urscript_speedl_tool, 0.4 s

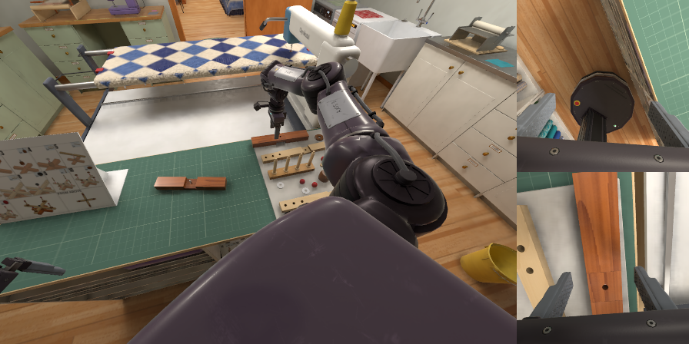R 81 577 666, 1 100 0, -20 0 98, 72. L -419 394 -18, 0 100 0, 28 0 96, 110. Base. Head -44 54. Camera 657, 0 81 58, 100 0 0

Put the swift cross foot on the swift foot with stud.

speedl(in_tool([0.001, 0.000, 0.012, 0.00, 0.00, 0.00]), a=5) # right
rq_move(88) # right
speedl(in_tool([0.000, 0.000, 0.000, 0.00, 0.00, 0.00]), a=5) # left
rq_move(0) # left
set_base([0.000, 0.000, 0.000])
set_head([0.00, 0.00])
